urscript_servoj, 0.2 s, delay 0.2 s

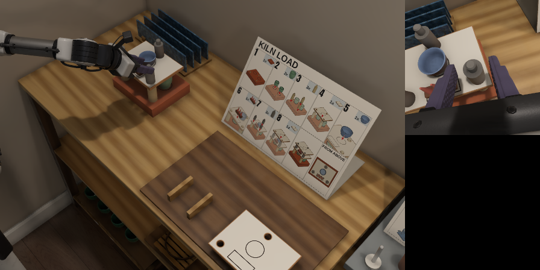R joints -55 101 86 125 -59 -55 121, 781 -129 195, 70 -33 -63, -44 -90 -1, 44. Torso joints 618. Base. Camera -99 -782 1154, 57 30 -77, 45 -89 -1
servoj([-0.9670, 1.7573, 1.4976, 2.1874, -1.0352, -0.9523, 2.1180])
rq_move(153)
set_torso([0.618])
set_base([0.000, 0.000, 0.0000])

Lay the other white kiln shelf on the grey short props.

servoj([-0.8529, 1.8154, 1.4887, 2.3051, -0.8660, -1.0416, 2.0418])
rq_move(116)
set_base([0.000, 0.000, -0.0001])
